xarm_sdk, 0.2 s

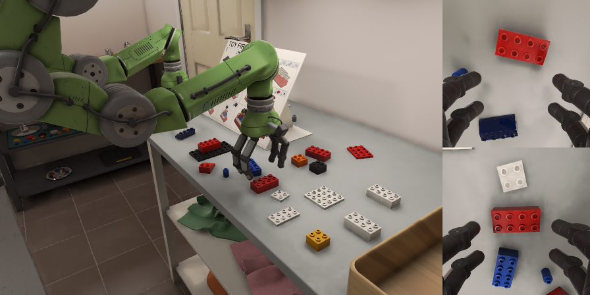R 433 -272 55, 0 1 -100, -97 24 0, 76, tips 18 -46 146, 18 46 146, -18 46 146, -18 -46 146. L 553 209 58, 0 -1 -100, 98 -19 0, 76, tips 19 46 147, 18 -46 147, -18 -45 147, -18 46 147. Base. Camera -128 -745 469, 61 66 -44, 71 -70 -7
right.set_servo_cartesian([433.4, -271.9, 55.4, -179.9, 0.3, -104.0])
right.set_gripper_position(510)
right.move_thumb(18.4, -45.9, 146.4)
right.move_index(18.4, 45.8, 146.2)
right.move_middle(-18.4, 45.8, 146.2)
right.move_ring(-18.4, -45.8, 146.2)
left.set_servo_cartesian([552.8, 208.9, 58.0, -179.9, 0.5, 79.0])
left.set_gripper_position(510)
left.move_thumb(18.5, 46.0, 146.6)
left.move_index(18.4, -45.6, 146.8)
left.move_middle(-18.4, -45.4, 146.6)
left.move_ring(-18.4, 45.6, 146.7)
base.move(0.0, 0.0, 0.0)

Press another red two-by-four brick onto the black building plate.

right.set_servo_cartesian([432.6, -271.7, 55.0, -179.9, 0.4, -104.0])
right.set_gripper_position(513)
right.move_thumb(18.4, -45.6, 146.1)
right.move_index(18.4, 46.1, 146.2)
right.move_middle(-18.4, 46.1, 146.2)
right.move_ring(-18.4, -46.1, 146.2)
left.set_servo_cartesian([560.1, 232.4, 57.2, -180.2, 0.2, 70.0])
left.set_gripper_position(511)
left.move_thumb(18.5, 46.2, 146.6)
left.move_index(18.4, -45.7, 146.8)
left.move_middle(-18.4, -45.7, 146.5)
left.move_ring(-18.4, 45.7, 146.5)
